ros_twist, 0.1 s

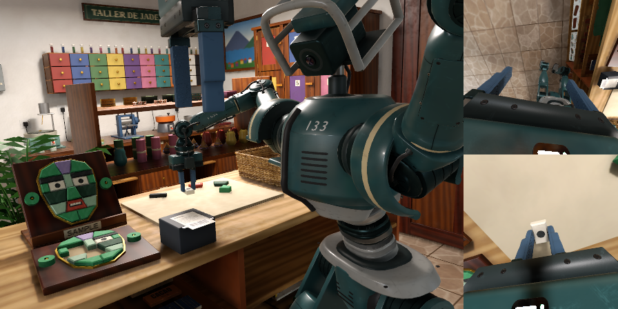R 227 -584 83, -1 0 -100, -99 -10 1, 28. L 409 252 423, 0 0 -100, 0 -100 0, 110. Base. Camera 522 657 438, -35 -92 -19, -93 36 -5

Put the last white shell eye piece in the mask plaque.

right_twist: {linear: {x: 0.175, y: 0.104, z: 0.000}, angular: {x: -0.03, y: 0.01, z: 0.74}}
right_gripper: {position: 0.001}
left_twist: {linear: {x: 0.000, y: 0.000, z: 0.000}, angular: {x: 0.00, y: 0.00, z: 0.00}}
left_gripper: {position: 0.110}
cmd_vel: {linear: {x: 0.000, y: 0.000}, angular: {z: 0.00}}
